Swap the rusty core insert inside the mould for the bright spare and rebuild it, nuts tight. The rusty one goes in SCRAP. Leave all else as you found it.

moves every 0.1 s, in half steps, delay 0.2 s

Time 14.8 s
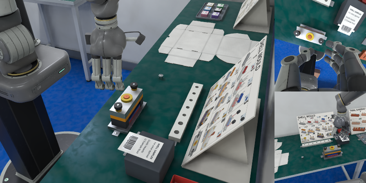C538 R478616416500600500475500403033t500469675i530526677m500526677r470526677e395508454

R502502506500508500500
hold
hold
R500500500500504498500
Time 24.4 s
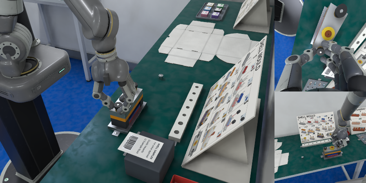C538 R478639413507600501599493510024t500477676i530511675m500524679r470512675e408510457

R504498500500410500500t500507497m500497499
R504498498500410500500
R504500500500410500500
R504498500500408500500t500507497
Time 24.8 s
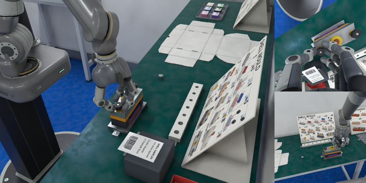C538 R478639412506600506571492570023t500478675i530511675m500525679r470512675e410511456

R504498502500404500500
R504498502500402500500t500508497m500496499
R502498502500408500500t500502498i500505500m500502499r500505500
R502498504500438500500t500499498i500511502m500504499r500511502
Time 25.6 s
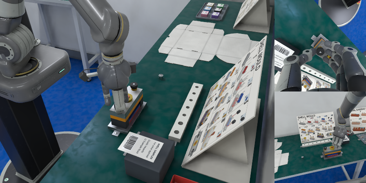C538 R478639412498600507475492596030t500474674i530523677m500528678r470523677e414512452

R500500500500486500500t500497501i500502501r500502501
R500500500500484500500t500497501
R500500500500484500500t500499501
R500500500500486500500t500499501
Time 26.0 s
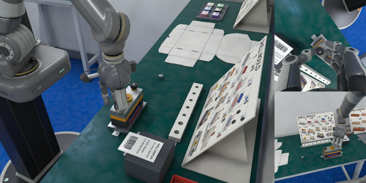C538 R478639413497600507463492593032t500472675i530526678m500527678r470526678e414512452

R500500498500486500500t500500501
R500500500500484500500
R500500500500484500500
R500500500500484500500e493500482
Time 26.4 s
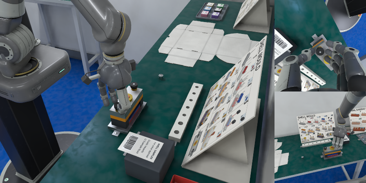C538 R478639412496600507453492588032t500471676i530527678m500527678r470527678e414512452

R500502500500486500500e487500470
R500500498500488500500e487500472
R500500500500492500500
hold
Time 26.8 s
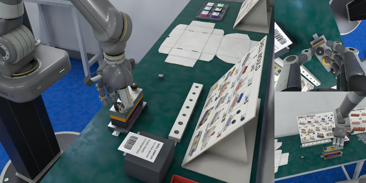C538 R478639412496600507443492582032t500471676i530527678m500527678r470526678e412512447

hold
hold
R498498500500544500500
R498498500500590500500
R498498500500602500500
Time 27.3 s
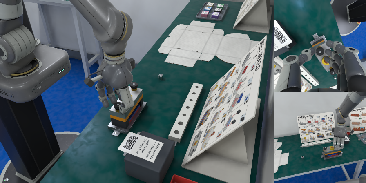C538 R478639412496600507446492584032t500471676i530527678m500527678r470527678e411512447

R500498500500600500500
R500500500500598500500
R498500500500596500500
R498498500500594500500
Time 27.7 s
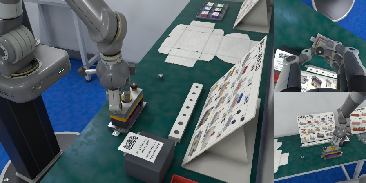C538 R478638412502600508520492598032t500471676i530527678m500527678r470527678e409511449

R500498500500590500500
R500500502500588500500
R500500500500588500500
R498500500500586500500
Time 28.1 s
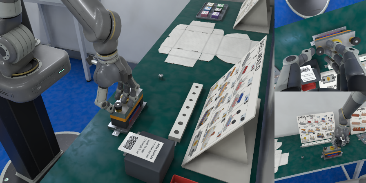C538 R478638412506600505579492561032t500471676i530527678m500527678r470527678e406510451

R500500500500584500500
R500500502500584500500
R500500502500586500500
R500500502500586500500
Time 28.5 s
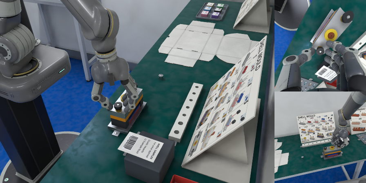C538 R478638412508600500600492499032t500471676i530527678m500527678r470527678e405510453

R500500500500584500500
R500500500500584500500
R500500502500586500500
R500500502500588500500
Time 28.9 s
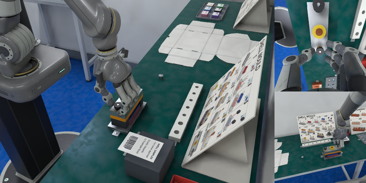C538 R478638413506600495579492439032t500471676i530527678m500527678r470527678e405510454

R502500500500588500500
R502500500498590500500
R502500500498594500500
R500500500500596500500
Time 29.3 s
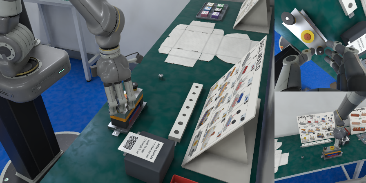C538 R478638413502600493522492403032t500471676i530527678m500527678r470527678e408510455

R500500500500600500500
R502500500500604500500e526506513
R502500500500608500500
R502500498500608500500
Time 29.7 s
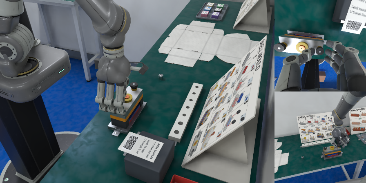C538 R478638413496600493449492414032t500471676i530527678m500527678r470527678e412511457

R500500498500612500500
R500500500500614500500
R500500500500614500500
R498500498500614500500
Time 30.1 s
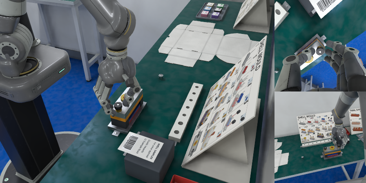C538 R478638413492600499402492482032t500471676i530527678m500527678r470527678e417513459

R498500498500614500500
R500500498500608500500
R500500500500580500500e515508522
R498502500500552502500e527514543
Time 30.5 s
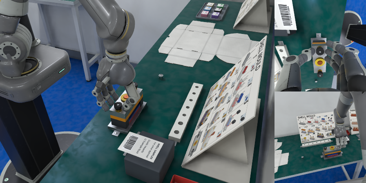C538 R478638412494600505424492564032t500471676i530527678m500527678r470527678e420514461

R498502500500540502500e540522559
R500500500500538500500e546530567
R500500500500538500500e548536569
R500500500500538500500t500504500i500496500m500497501r500495500e550544569
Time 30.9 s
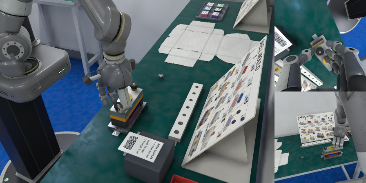C538 R478639412496600507457492590032t500471676i530527678m500527678r470527678e428518473

R500502500500540500500t500505500i500495500m500496501e556554570
R500502500500542500500t500505500i500495500m500495500r500494500e562566572
R500502500500544500500t500503499i500499499m500498499r500498499e566578570
R498502500500544500500t500512496i500495498m500495498r500495498e566590564
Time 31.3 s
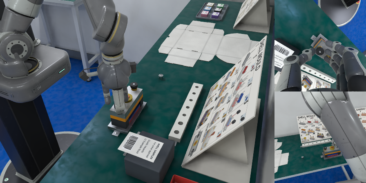C538 R478639412499600508487492599027t500474676i530523678m500524678r470523678e440530489

R498502500500542500500t500521491i500491496m500490496r500491496e564596554
R500500500500526500500t500522490i500490496m500489496r500490496e541566531
R500500502t500520491i500493498
R500500504502502500500t500519492i500495499m500486495r500496499
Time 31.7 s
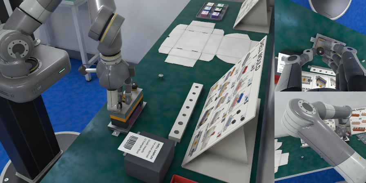C538 R478639412501600507518493598021t500478675i530516675m500523678r470515675e452548500

Rt500518493i500498500m500485496
R500498504502494500500t500516494i500500501m500486496r500500501
R500498504500454500500t500515494m500487496r500501501
R500500504500408500500t500513495i500502501m500488496r500502501
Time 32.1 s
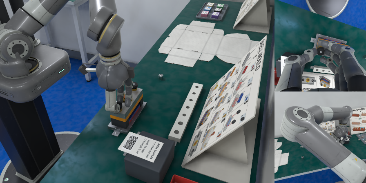C538 R478639412502600508520492598021t500479674i530510674m500523678r470510674e453548500

R500500504500386500500t500511496i500503501m500489497r500503501
R500498504500382500500t500510497m500490497
R500498504500382500500t500509497i500503501r500503501e449436458
R498500504500382500500t500509497m500491498
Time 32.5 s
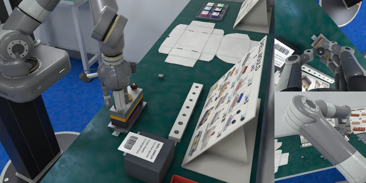C538 R479639412497600507455492589021t500478675i530513675m500523678r470512675e445536493

R498500502500382500500t500509497
R498500502498382500500m500492498
R496500502498382500500t500509497
R496500502500382500500t500508497
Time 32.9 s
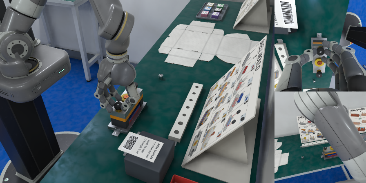C538 R479639412492600502403492521022t500478675i530515676m500523678r470514676e434525484

R496500500500382500500
R498500500500382500500
R498500498500382500500t500509497
R498500498500382498500t500510497
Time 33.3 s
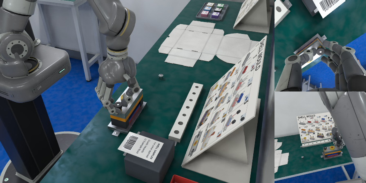C538 R479639413493600495422492438022t500477675i530515676m500523678r470515676e423516474

R498498498500386498500m500491497r500499500
R498498498500390498500
R500500496500396498500
R500498496500402498500r500500501
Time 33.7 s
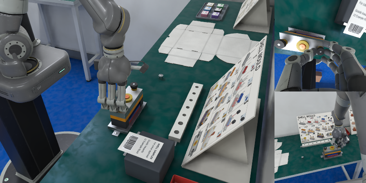C538 R478639413499600492497492400022t500478675i530515676m500523678r470514676e413512465

R502498496500404500500t500508498m500491498r500501501
R502498496500406500500
R502498496500408498500t500507498i500501501m500492498r500501500
R502500498500410498500t500506498i500502501m500493498r500502500
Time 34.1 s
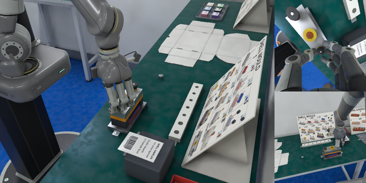C538 R478639413504600495565493424022t500478675i530515676m500523678r470514676e409510460

R504500498500412498500t500504499m500494499
R504498498500412498500t500503499i500502501r500502501
R504498498500412498500m500493498
R504498498500412498500
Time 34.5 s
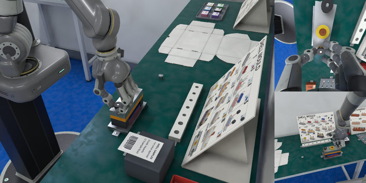C538 R478639413507600499598493480022t500478675i530516677m500524678r470516677e408510457

R504498500500412498500t500503499i500501500m500494498r500501500
R504498500500410498500e510502496
R504500500500410498500
R504500500500410500500t500505498i500499499m500493498r500499499
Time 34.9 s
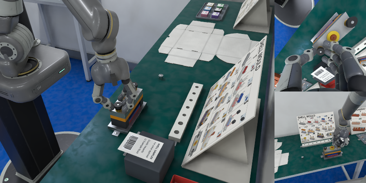C538 R478639412507600504589492545023t500477675i530518677m500523678r470517677e409510455

R502498500500408500500t500508497i500498499m500493498r500498499
R502500500500406498500t500509497i500498499m500492498r500497499
R502500502500404498500t500511496i500497499m500491497r500497499
R502498502500402500500t500510497m500491498
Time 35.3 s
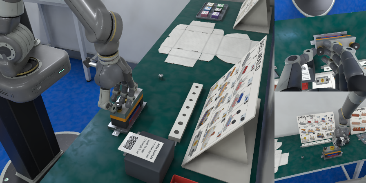C538 R478639412503600508539492592022t500477675i530517677m500523678r470517677e412511453

R502498502500428500500t500504499i500499500m500496499r500501500
R502500502500464500500t500499500i500502501m500501500r500502501
R500500504500480498500t500498500i500504501m500502500r500504501
R500500502500484498500t500497500i500505501m500503500r500505501
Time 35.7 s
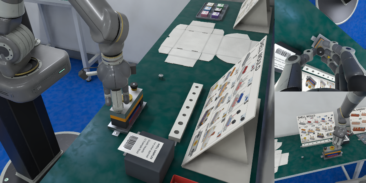C538 R478639412498600508480492598023t500477675i530515676m500523678r470515676e413512451

R500498500500486500500t500497500i500505500m500504500r500505500
R502498500498486500500i500504500m500502500
R502498500498486500500t500498500
R500498500500486500500t500499500i500504501r500504501
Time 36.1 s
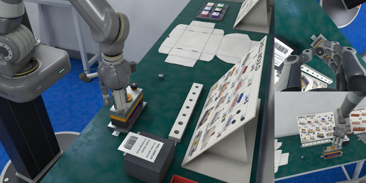C538 R478639412497600508469492595030t500473676i530520677m500527678r470520677e413512451

R500500500500486500500t500499500i500504501r500504501
R500500500500486500500i500504501r500504501
R500500500500484500500t500499500r500503501
R500500498500484500500
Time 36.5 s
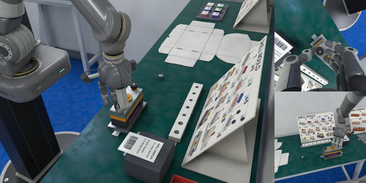C538 R478639413496600507458492591032t500472676i530524678m500527678r470524677e413512451

R500500500500486500500i500501500
R500500500500486500500r500501500e494500486
R500500500500486500500e487498474
R500500498500488500500
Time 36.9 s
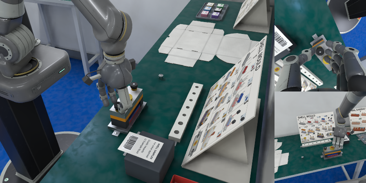C538 R478639413495600507448492585032t500471676i530526678m500527678r470526678e413512450

Re494500488
hold
hold
R500498500
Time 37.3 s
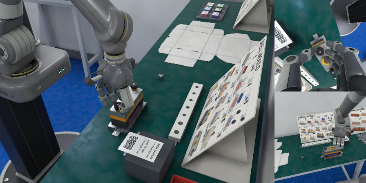C538 R478639413495600506442492581032t500471676i530526678m500527678r470527678e411512446

R500498500500520500500
R500498500500562500500
R498500500500592500500
R498500500500600500500
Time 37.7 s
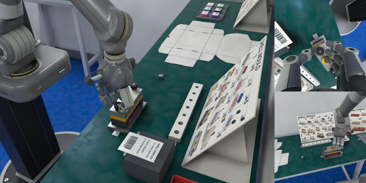C538 R478638412496600507453492588032t500471676i530526678m500527678r470527678e411512447

R498498500500600500500
R500498500500598500500
R498500500500594500500
R500500500500592500500
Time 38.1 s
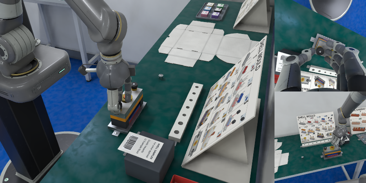C538 R478638412502600508527492596032t500471676i530526678m500527678r470527678e408511449

R500500500500590500500
R498500502500588500500
R498498502498586500500
R500498500500586500500
